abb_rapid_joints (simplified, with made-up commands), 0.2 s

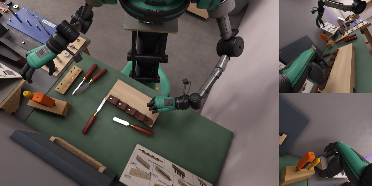R joints -2 30 17 140 -13 -94 37, 399 -449 1113, 28 -39 -88, 61 -64 48, 67, tips 15 6 124, 24 87 125, 6 87 125, -10 41 66, -22 39 59. L joints 34 38 -47 91 110 -53 -74, 441 18 925, 3 -50 -86, -6 86 -50, 0, tips 21 -44 81, 18 -48 125, 6 -44 74, -10 -40 66, -22 -39 60. Torso joints 343. Base. Camera 663 -55 1732, -33 2 -94, -5 100 4
T_ROB_R: MoveAbsJ [-1.6,29.8,16.6,140.1,-13.2,-93.7,36.8], v10, fine, tool0;
T_ROB_R: g_MoveTo 66.5;
T_ROB_R: Set_thumb [15.1,5.7,124.3];
T_ROB_R: Set_index [23.9,87.4,125.2];
T_ROB_R: Set_middle [6.3,87.1,125.2];
T_ROB_R: Set_ring [-10.1,40.6,65.6];
T_ROB_R: Set_little [-21.5,38.8,59.4];
T_ROB_L: MoveAbsJ [33.8,37.7,-47.5,90.6,109.9,-53.2,-73.5], v10, fine, tool0;
T_ROB_L: g_MoveTo 0.0;
T_ROB_L: Set_thumb [21.0,-44.0,80.5];
T_ROB_L: Set_index [17.6,-47.6,124.5];
T_ROB_L: Set_middle [5.9,-43.8,74.3];
T_ROB_L: Set_ring [-9.7,-40.3,66.1];
T_ROB_L: Set_little [-22.3,-38.8,59.6];
Set_torso [343.2];
Set_base [0.0,0.0,0.0];

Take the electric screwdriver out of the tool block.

T_ROB_R: MoveAbsJ [-2.1,29.7,23.4,139.9,0.6,-90.6,29.4], v150, fine, tool0;
T_ROB_R: Set_thumb [15.1,6.6,124.3];
T_ROB_R: Set_index [23.9,87.2,125.2];
T_ROB_R: Set_ring [-10.1,40.7,65.1];
T_ROB_R: Set_little [-21.3,38.8,59.4];
T_ROB_L: Set_thumb [21.1,-44.1,80.6];
T_ROB_L: Set_index [16.8,-47.9,124.3];
T_ROB_L: Set_ring [-9.5,-40.0,66.3];
T_ROB_L: Set_little [-22.2,-39.0,60.0];
Set_base [0.0,0.1,0.0];
